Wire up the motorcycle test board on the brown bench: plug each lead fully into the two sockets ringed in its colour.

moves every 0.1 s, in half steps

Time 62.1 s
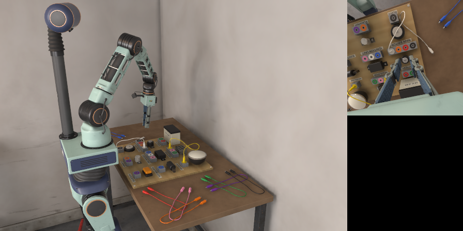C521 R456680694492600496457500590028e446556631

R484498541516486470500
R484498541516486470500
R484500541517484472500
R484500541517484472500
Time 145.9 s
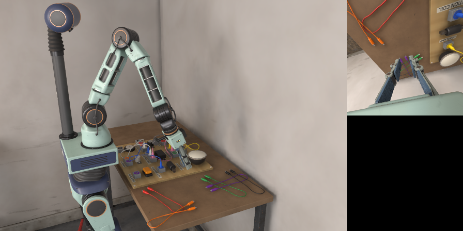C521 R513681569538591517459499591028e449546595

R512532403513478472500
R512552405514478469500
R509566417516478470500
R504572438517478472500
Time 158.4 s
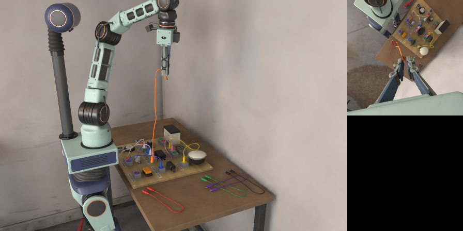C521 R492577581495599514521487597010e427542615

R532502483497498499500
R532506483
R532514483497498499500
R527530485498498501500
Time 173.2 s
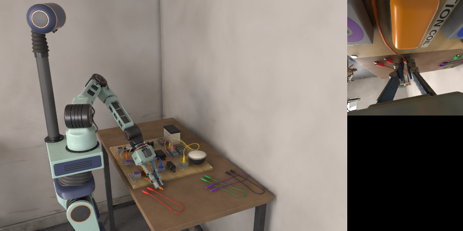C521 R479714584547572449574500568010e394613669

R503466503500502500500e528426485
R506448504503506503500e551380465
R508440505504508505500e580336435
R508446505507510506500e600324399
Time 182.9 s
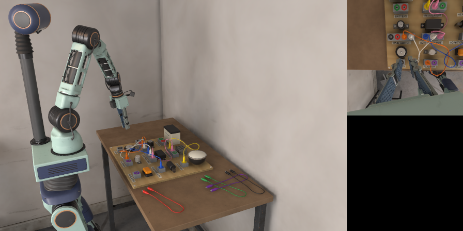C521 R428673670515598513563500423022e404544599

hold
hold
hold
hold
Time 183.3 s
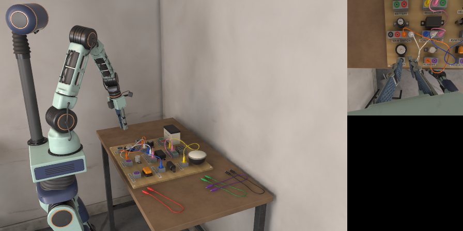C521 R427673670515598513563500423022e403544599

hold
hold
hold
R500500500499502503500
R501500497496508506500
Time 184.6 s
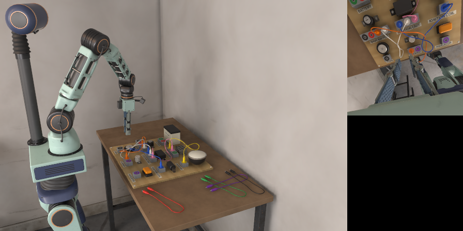C521 R436673649493600498535501406028e420548585

R532500423492524518500e547520434
R532500423493524520500e547524428
R533500425495524519500e546528424
R532500423496524519500e543534419
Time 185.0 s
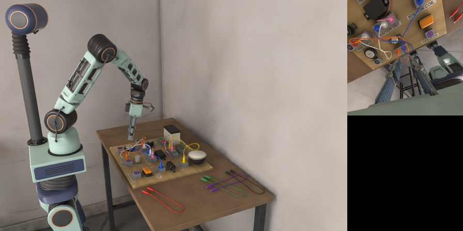C521 R443673632478597497517501401028e430553569

R532500423497524520500e540540416
R532500423497524520500e537546413
R532502423497522520500e532552410
R532502421499522520500e528564401
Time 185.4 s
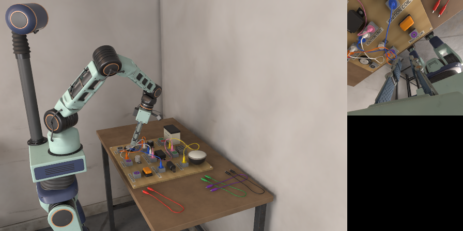C521 R450673615463593501499500400028e437562550

R534500422501524519500e521570400
R533502420501524519500e509558417
R532506421502524521500e504556428
R530514424504522520500e503562430
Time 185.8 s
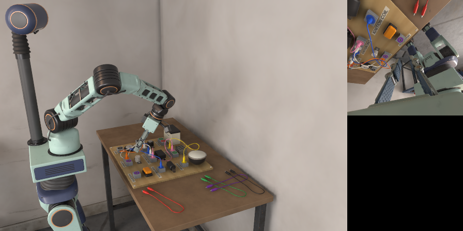C521 R456673599452587509483501402028e439576530

R532528421504522520500e502562439
R530548422503522518500
R530564424505524517500
R528574429507524519500
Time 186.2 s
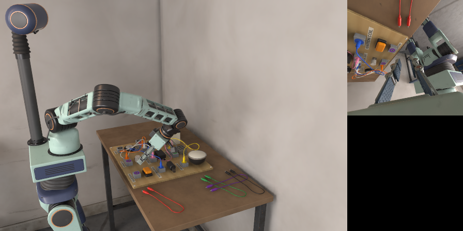C521 R463681582442579522465500406028e440591518

R524578439507522519500
R519578454507522517500
R514572469508522514500e498594467
R507562480508522514500e492590469
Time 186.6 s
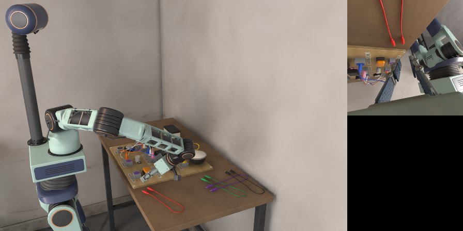C521 R468699569437567539447500415028e442611511

R502548489507518512500
R501532497505512507500
R500520500501506502500e495528491
R502508499500502500500e496514495
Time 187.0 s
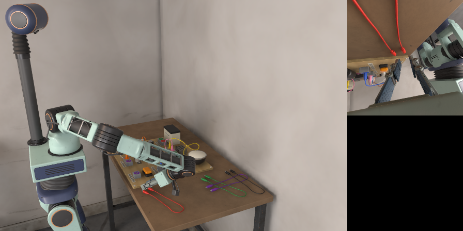C521 R468707568437561548439500421028e441622508

Re500502500
hold
hold
R498506501499500498494
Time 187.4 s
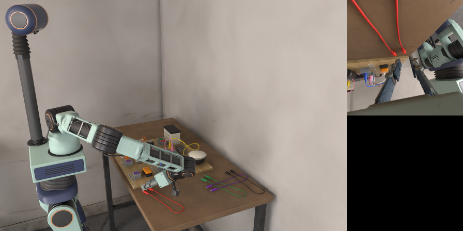C521 R468707568437561548439500421028e440622508

R499514498
R499520498497500499500
R499524498
R499524498499500498500
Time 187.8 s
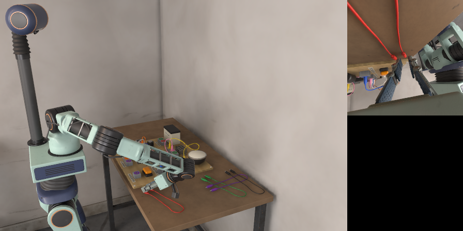C521 R468711567437562547439499421022e441624508

R500518500499500498500
R500512500
R500506500
R500502500
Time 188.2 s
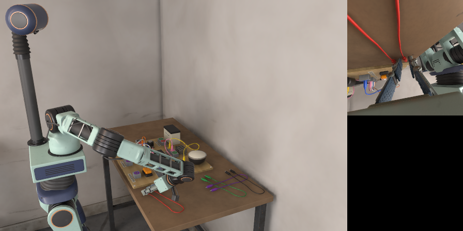C521 R468714567438562547439500421022e441625508

R500500500500500500478
hold
hold
hold
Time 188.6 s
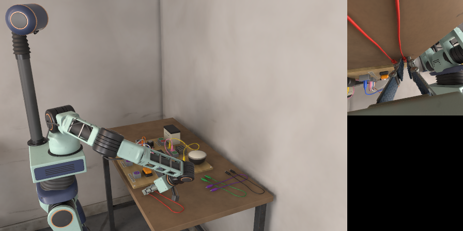C521 R468714567438562547439500421011e441625508

hold
hold
hold
hold
R500484500499500498500
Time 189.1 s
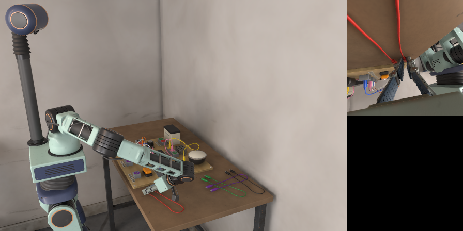C521 R468714567438562547439500421010e441625508

R501462502
R501434502499498496500
R501410502499498496500
R503394501502498493500
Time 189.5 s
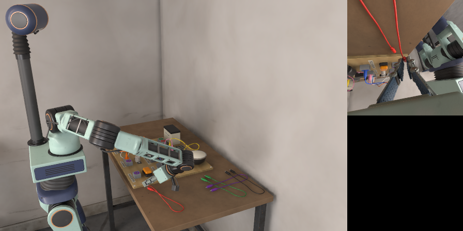C521 R468701568439565546440500420010e438615506

R505390502505498490500
R508388503506498487500e464442484
R508388505507498484500e460456481
R508390505507498484500e462458485
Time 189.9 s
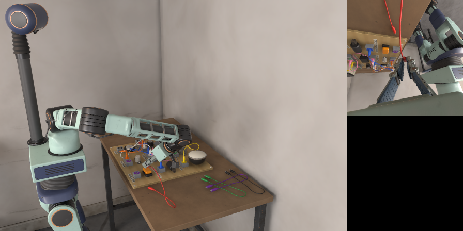C521 R470676568446570547442509419010e430602503

R510392505509498484500e466452494
R510392505509498484500e465448499
R509392507508498482500e467466493
R508390505508498482500e468480489
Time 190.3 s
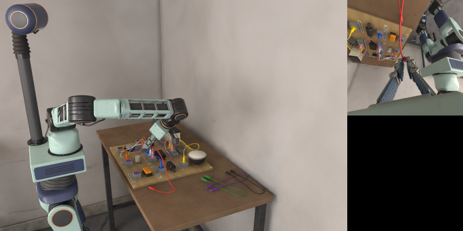C521 R472652570455574550445521419010e422591502

R507390502508500482500e470476495
R504388500508500482500e468466500
R501390502508498482500e469462503
R500388500508500482500e474476499
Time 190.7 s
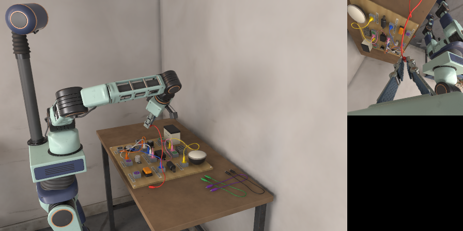C521 R472628570466578553450533420010e414584501

R498390501509500484500e480490497
R499388498510500481500
R499390498508500482500
R497388499508500482500
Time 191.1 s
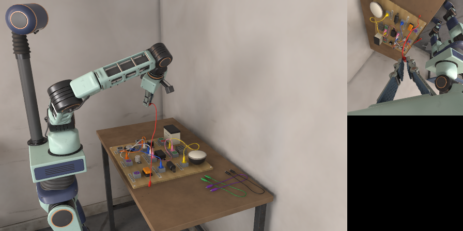C521 R472604570478579558455544422010e410579502

R497390503508502482500e497486508
R492392514507502484500e502484512
R487400528506502487500e498468522
R478416554502502489500
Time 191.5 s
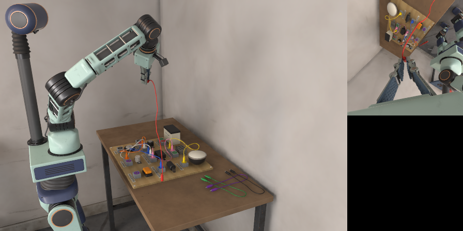C521 R470580573488578561460553425010e408573506

R468438577498502490500
R461462592497502493500e493472522
R457480600497500493500e499484515
R458492602499500492500e501486514
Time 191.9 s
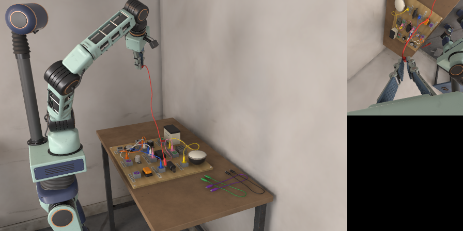C521 R462570592494581559463553424010e407566511

R458498602500502494500e510492515
R457500600498502494500e527496520
R457500600497502493500e530490527
R458500602497502493500e528486534
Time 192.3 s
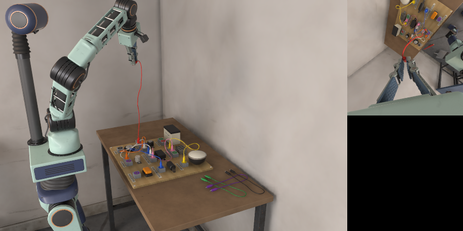C521 R453570614499582557465553423010e411563516

R454500604497502493500e525480542
R456502603497502493500e526478550
R457500600497502493500e524474555
R456500603499502492500e523472564
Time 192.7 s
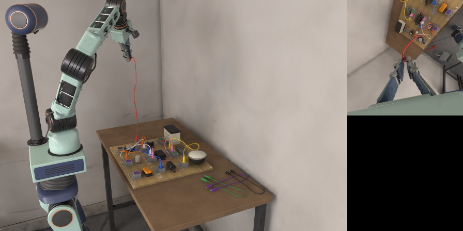C521 R443570637505584554466552422010e417558528

R457500600499502492500e516470569
R458500602497502493500e515470576
R458500602497502493500e507468583
R456500603499502492500e502472587
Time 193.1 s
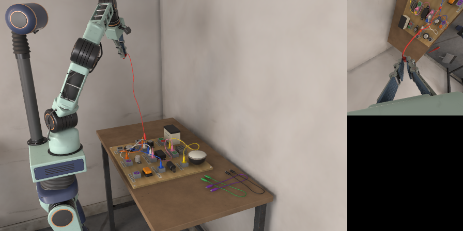C521 R435570657510585552468552421010e419551545

R456500601499502492500e491474587
R456500603499502492500e472468593
R459500604499502492500e466470595
R460500597499502492500e469480591
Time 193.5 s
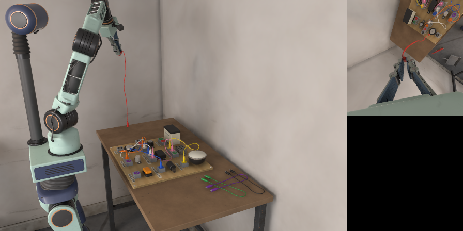C521 R425571679516586549470552420010e414544566

R464500589499502492500e466484588
R465500582500500494500e464490583
R469498574500500494500e472498577
R472498571499502492500e491510583
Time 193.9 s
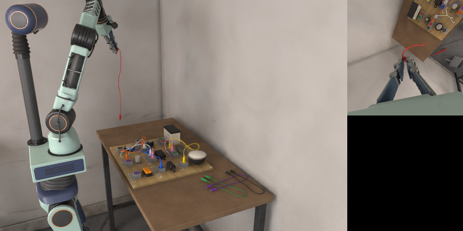C521 R416570700521586547472552419010e407542585

R473502573499502492500e501520590
R470510578496502491500
R468518577496502489500
R465534576495502487500
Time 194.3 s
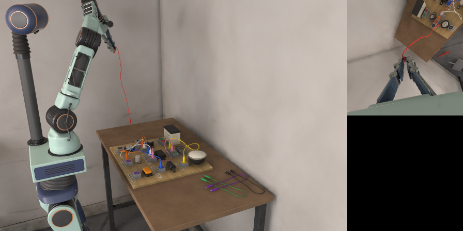C521 R410572716528585544474551418010e406548607

R470554565493502488500
R481576540491502488500
R492590518487504490500
R498596505484502493500
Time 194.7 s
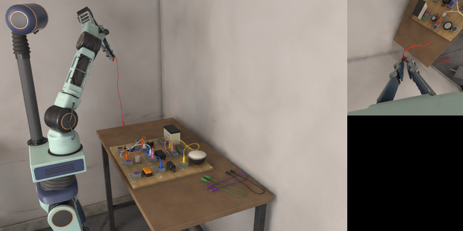C521 R405588726537586536476547415010e403554620

R499600503483502496500
R507604497483502494500
R521598492483500494500
R539592485485500495500
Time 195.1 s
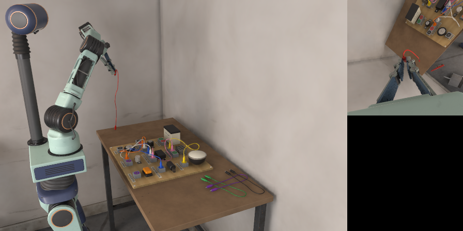C521 R407609726541588525477536410010e405559625

R560590477486500497500
R570582471486500497500
R574576469487500494500
R576576470487498494500
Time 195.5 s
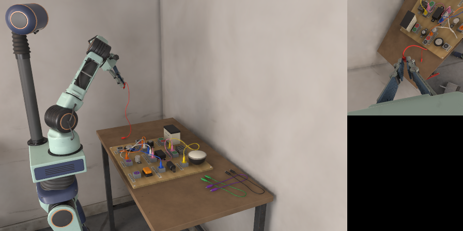C521 R422628720544588516478528406010e413562624

R576576470488498496500
R576576468488500496500
R574576469487498494500
R573576472489498494500
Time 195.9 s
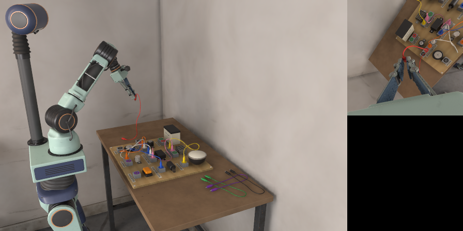C521 R438645713547588508480519404010e421566623

R576576470490498495500
R576576470490498495500
R575574471490496495500
R574576469490496495500
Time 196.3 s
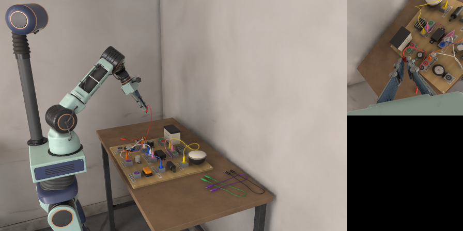C521 R455662707550586502483512402010e428572623

R565566473490496495500
R537538484
R507508497
hold
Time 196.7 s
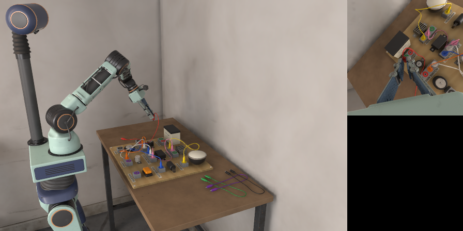C521 R464671703552585498485508401010e432576624

hold
R530536488495498498500
R556572478490496495500
R562592476491496493500
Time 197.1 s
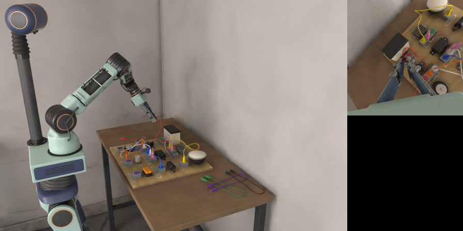C521 R469678701554584496486504401010e434581625

R548588481492496490500e524552517
R525574488494494490500
R512560493496496491500
R504540499499496492500
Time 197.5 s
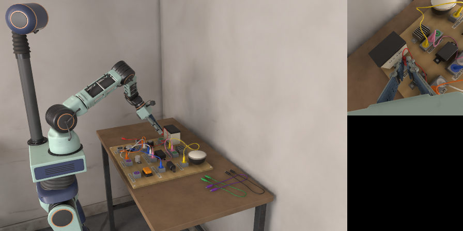C521 R477695698559580493489500401010e437590629

R500524500
R498512501501498497500
hold
hold
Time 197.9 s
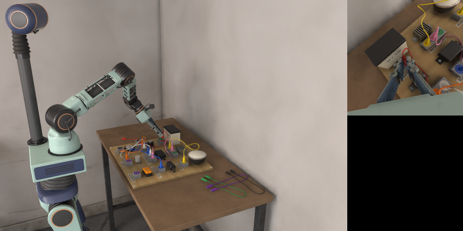C521 R477698698562578494491500400010e437592631

hold
R499506498498502494500
R499510498498502488500
R498512501
